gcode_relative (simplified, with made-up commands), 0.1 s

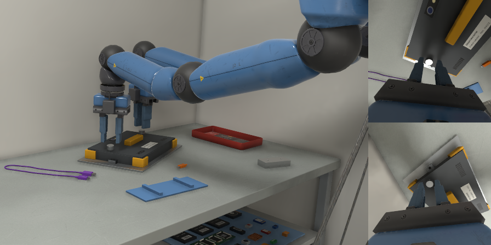R 739 -206 931, 0 0 -100, -95 31 0, 27. L 707 4 930, 0 0 -100, -92 -39 0, 32. Base. Camera -156 1208 1317, 45 -86 -22, -88 -48 6

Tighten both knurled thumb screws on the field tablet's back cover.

T1 G91 G1 X-0.7 Y0.5 Z-0.7 A0.0 B-0.1 C3.8 S27.1
T2 G91 G1 X0.7 Y-0.5 Z-0.2 A0.0 B0.0 C-3.9 S31.6
